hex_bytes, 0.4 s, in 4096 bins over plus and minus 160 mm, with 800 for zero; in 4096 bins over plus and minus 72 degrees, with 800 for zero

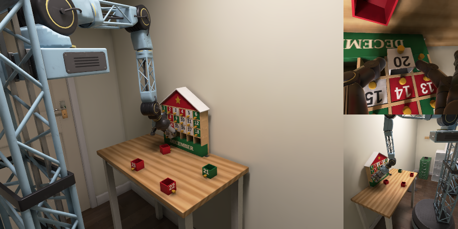R -52 455 1308, 31 74 60, -76 -18 62, 61, tips 0 -43 176, 30 110 168, 0 41 178, -30 112 167. Camera 562, -2 25 97, 100 7 0

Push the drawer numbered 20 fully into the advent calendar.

8E38936CF7CC7DF84899D80080D8008008747A28008008008008407D0
